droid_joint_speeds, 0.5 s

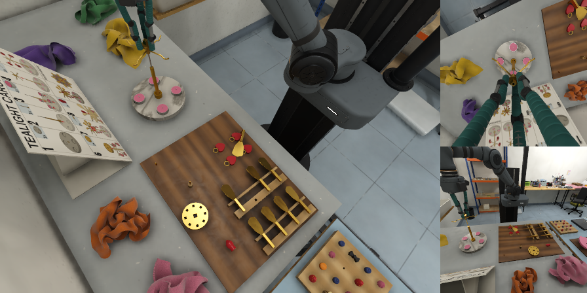R joints 1 53 37 56 -33 105 -108, 474 -353 247, 0 0 -100, -35 94 0, 21. Torso joints 712. Base. Camera 705 164 700, -35 -30 -89, -75 66 8

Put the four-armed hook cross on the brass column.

[-0.03, 0.03, 0.01, 0.02, 0.02, -0.05, 0.02, 0.90, 0.000, 0.000, 0.000, 0.000]
